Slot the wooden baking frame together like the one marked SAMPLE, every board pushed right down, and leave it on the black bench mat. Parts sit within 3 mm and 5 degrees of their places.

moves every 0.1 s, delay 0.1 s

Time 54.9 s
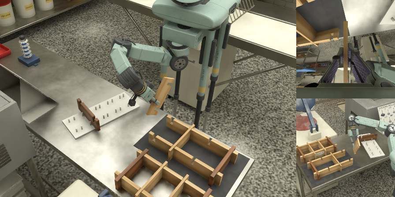C541 R513724500543584533439500580010e470692566

R541489460484495518500e528491465
R539492459484496517500e529494465
R538493457483496517500e534490467
R537496454483495517500e536495465
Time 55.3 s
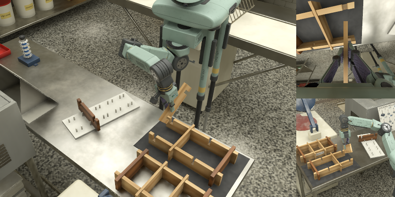C541 R529719484518597516434500575010e482686552

R536499452483494517500e538497468
R534503451482494516500e537501469
R533506452482494516500e536504472
R533512455482494515500e532506475
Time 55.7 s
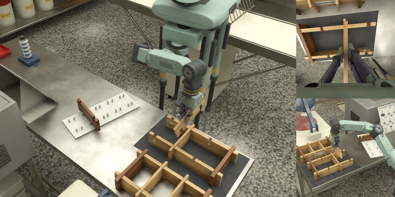C541 R544718464493600493428500569010e498685538

R530517460483495514500e527513477
R522524471486496510500e515516482
R514527482491498506500e506516488
R505520492
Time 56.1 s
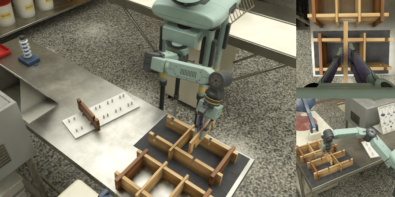C541 R557726447474592469423500564010e509690527

R501510497
R499504500500500500500
hold
hold
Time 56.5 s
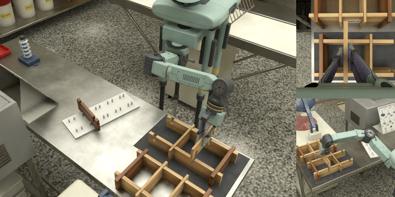C541 R558730446473591467423500563010e509692527

hold
R500506500
R500512501
R499514500
